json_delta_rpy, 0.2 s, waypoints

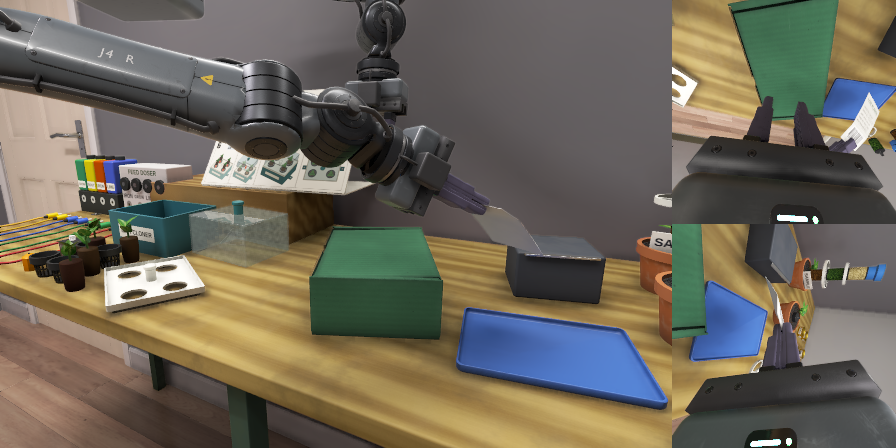R 548 -260 192, 84 28 -46, 40 25 88, 0. L 424 -100 236, -6 -16 -99, 93 -36 0, 32. Base. Camera 396 -776 294, -5 97 -24, 100 5 -2

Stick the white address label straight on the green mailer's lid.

{"right": {"position": {"x": -35.1, "y": 36.5, "z": -1.7}, "rotation": {"roll": 0.1, "pitch": -0.7, "yaw": -9.5}}, "left": {"position": {"x": 14.1, "y": 4.8, "z": 0.0}, "rotation": {"roll": 0.0, "pitch": 0.0, "yaw": 8.4}}}
